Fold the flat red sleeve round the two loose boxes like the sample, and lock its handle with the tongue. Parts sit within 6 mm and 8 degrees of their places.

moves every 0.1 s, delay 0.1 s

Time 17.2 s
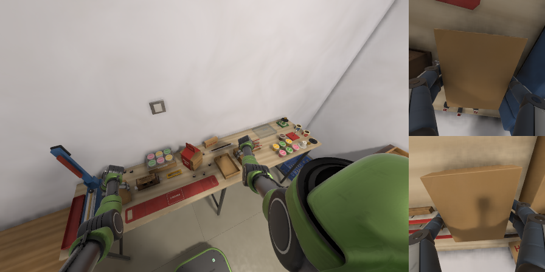C545 R578724415492598519408500462107t500436645i512562647m488560647e553638317 L357724337496600508413500451104t500560646i512439647m488439647e412638268

Rt500505501i500498501m500496501 Lm500508501
Rt500511501i500495501m500493501 Li500508501
Rt500499500i500497500m500499500
Rt500500501i500499500m500496500
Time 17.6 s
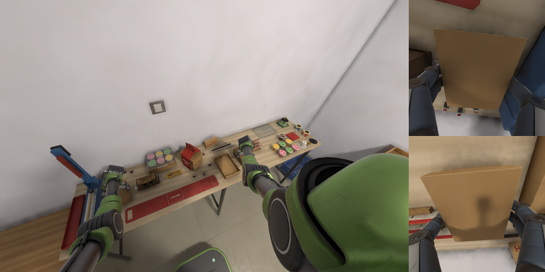C545 R578724415492598519408500462106t500437646i512560647m488559646e553638317 L357724337496600508413500451103t500560646i512440647m488440647e412638268

Rt500504501i500497501m500493501
Rt500511501i500494501m500492501
Rt500510501
Rt500509501i500494501m500491501
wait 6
R499495497 L500487498
R499491497 L500475498
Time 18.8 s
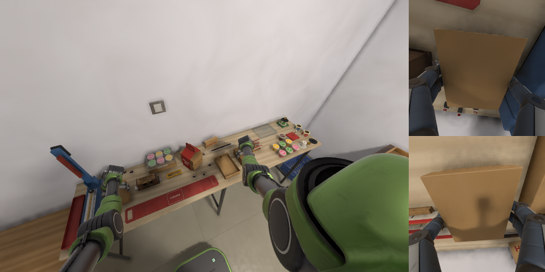C545 R578724415492598519408500462103t500438646i512559647m488559646e553639317 L357724337496600508413500451103t500560646i512440647m488440647e412639268

R499486498 L500463498500500500500
R500482498 L501457498
R500480498 L502450499501498500500
R500480498 L505448499503495499500
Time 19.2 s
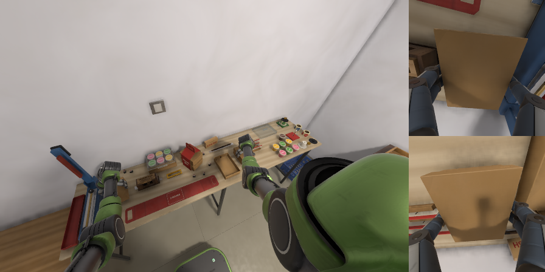C545 R577719415492598519408500462103t500439646i512559647m488559646e552641314 L357711337496600508413500451103t500560646i512440647m488440647e414643264

R500479499 L511457499508488497500
R499480499 L519470499514481495500
R499478499 L525481499518475493500
R499477498 L529485499520472492500
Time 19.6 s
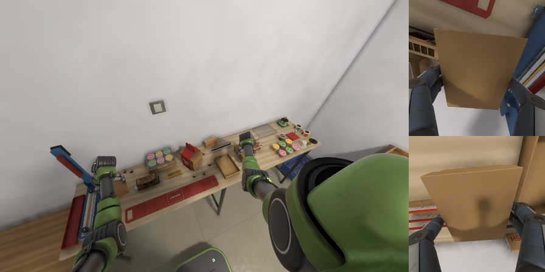C545 R577714415492598519408500462103t500439646i512559647m488559646e552642313 L361699337497598518421508439103t500560646i512440647m488440647e416645261

R500474498 L531486498520471492500
R500472498 L532487498520471492500
R498472497501499499500 L533488498519471491500
R496475496502497499500 L534490498519470491500
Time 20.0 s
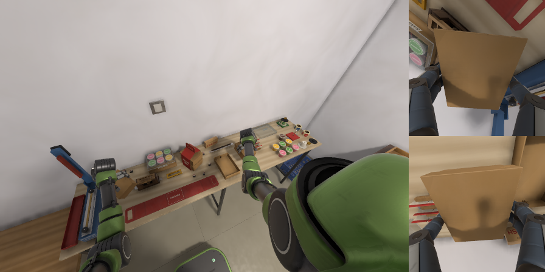C545 R577706415492598519408500462103t500439646i512559647m488559646e552643312 L372695338496592539446531422103t500560646i512440647m488440647e420651254

R490480491504495497500 L535491498518470491500
R486484488506493496500 L535493498518470491500
R483486483507491494500 L535494498517469491500
R482486481508490493500 L535495499516469490500
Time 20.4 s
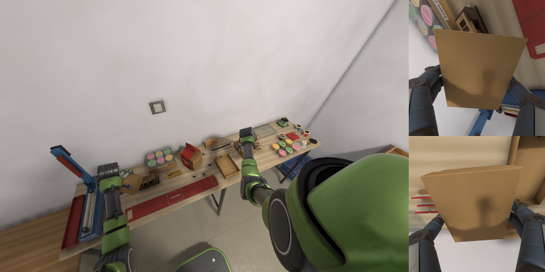C545 R574699412494597523410505457103t500439646i512559647m488559646e550647307 L383692338488583555478552417103t500560646i512440647m488440647e426656245

R481485479509489493500 L536496499514468489500
R481485479509489493500 L536497500513468488500
R481485480509489493500 L535497499511468488500
R481486481509490493500 L536497499509468487500
